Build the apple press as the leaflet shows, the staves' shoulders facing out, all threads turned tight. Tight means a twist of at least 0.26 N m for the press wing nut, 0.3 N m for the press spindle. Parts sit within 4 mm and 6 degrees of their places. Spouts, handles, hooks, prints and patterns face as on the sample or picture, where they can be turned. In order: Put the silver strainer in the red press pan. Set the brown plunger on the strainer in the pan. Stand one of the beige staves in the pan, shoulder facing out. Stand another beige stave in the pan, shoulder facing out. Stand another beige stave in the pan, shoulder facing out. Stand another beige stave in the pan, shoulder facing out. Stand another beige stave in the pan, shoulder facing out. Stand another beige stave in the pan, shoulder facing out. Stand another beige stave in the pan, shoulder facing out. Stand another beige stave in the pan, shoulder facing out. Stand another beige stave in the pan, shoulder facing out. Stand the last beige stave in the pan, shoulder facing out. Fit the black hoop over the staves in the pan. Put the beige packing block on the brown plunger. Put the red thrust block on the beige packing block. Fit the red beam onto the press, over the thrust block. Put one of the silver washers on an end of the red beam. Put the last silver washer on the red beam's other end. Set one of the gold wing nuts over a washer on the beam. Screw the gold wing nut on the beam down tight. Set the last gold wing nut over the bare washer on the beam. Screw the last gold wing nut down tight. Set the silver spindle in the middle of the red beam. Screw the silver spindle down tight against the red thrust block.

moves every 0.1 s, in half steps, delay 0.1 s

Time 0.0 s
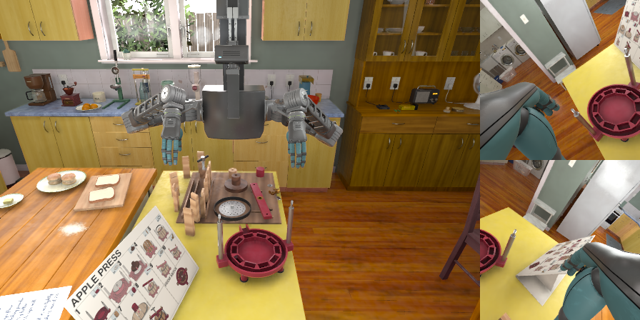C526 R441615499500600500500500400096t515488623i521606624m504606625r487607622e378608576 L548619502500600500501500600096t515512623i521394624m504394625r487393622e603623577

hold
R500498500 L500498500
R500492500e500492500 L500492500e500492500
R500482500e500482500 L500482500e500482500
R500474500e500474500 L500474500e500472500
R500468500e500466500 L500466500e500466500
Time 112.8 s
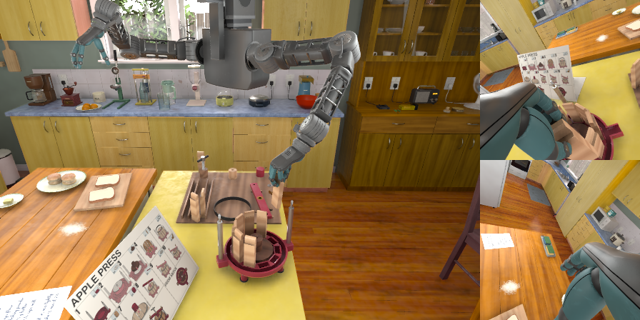C526 R353542556500600500434500425096t515488623i521606624m504606625r487607622e357534655 L534631477494599511585499552013t515469624i524441626m506441626r490457556e596527541

L495566486t502485496i498508497
L489574491
L489574491
L489568491500500500500
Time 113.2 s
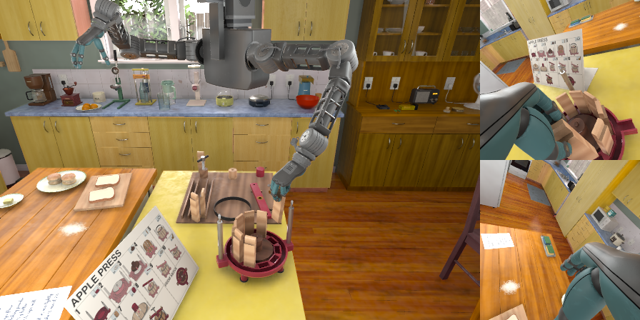C526 R353542556500600500434500425096t515488623i521606624m504606625r487607622e357534655 L534644472494599510581499559013t515469624i523441626m506441626r490457556e593535535

L490554493
L493536496
L499518499
L500506500
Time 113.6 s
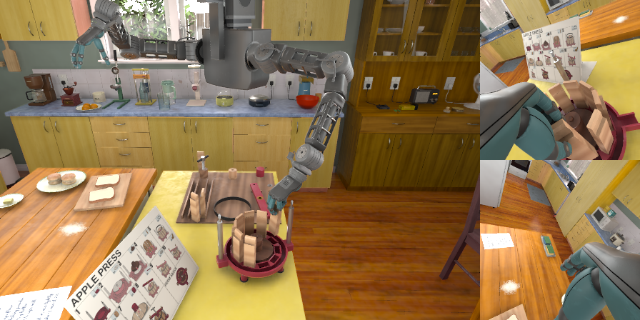C526 R353542556500600500434500425096t515488623i521606624m504606625r487607622e357534655 L532656471493599510581499559013t515469624i523441626m506441626r490457556e589543531

hold
hold
hold
L497520500501500501500
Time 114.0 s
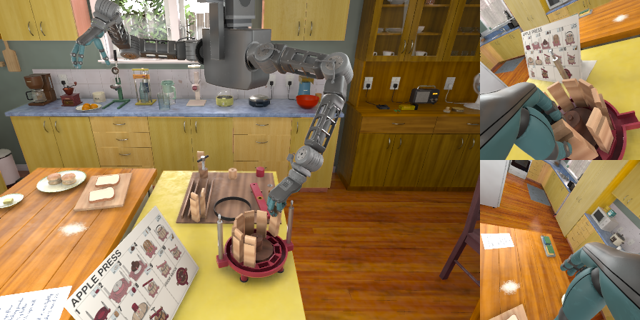C526 R353542556500600500434500425096t515488623i521606624m504606625r487607622e357534655 L532657471493599510581499559013t515469624i523441626m506441626r490457556e589544530

L496538499504500501500
L494538500
L499524499
L501518499
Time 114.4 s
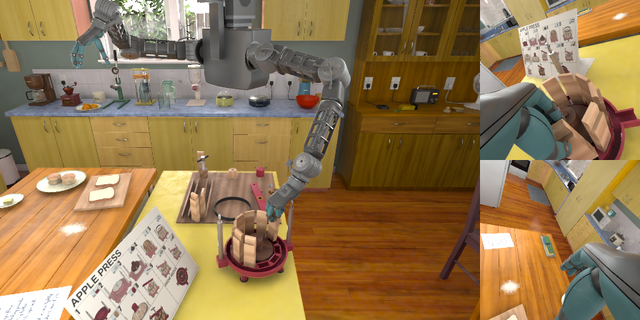C526 R353542556500600500434500425096t515488623i521606624m504606625r487607622e357534655 L531663471493599512581499559013t515469624i523441626m506441626r490457556e586548528

L501512499
L500508497
L503504494
L503502494
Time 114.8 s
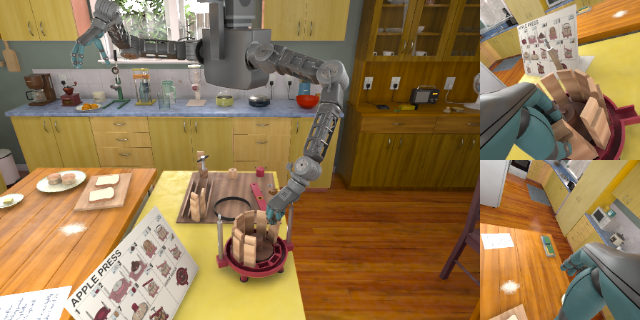C526 R353542556500600500434500425096t515488623i521606624m504606625r487607622e357534655 L531666471493599512581499559013t515469624i523441626m506441626r490457556e585550528

L504500496
L499504501497500497500
L496506507493500496500
L491510511492500494500
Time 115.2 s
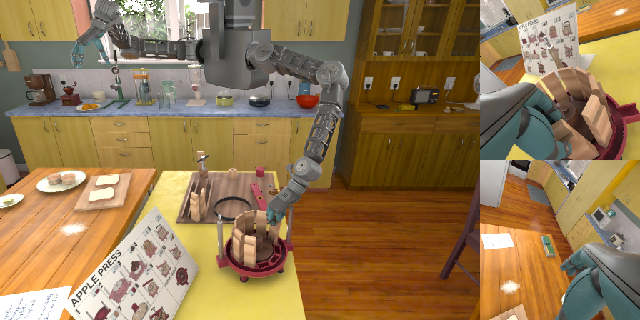C526 R353542556500600500434500425096t515488623i521606624m504606625r487607622e357534655 L531667470494599511581498559013t515469624i523441626m506441626r490457556e585551527

L493512513490500493500
L490514513490500493500
L491514511492500494500
L494508506496500496500
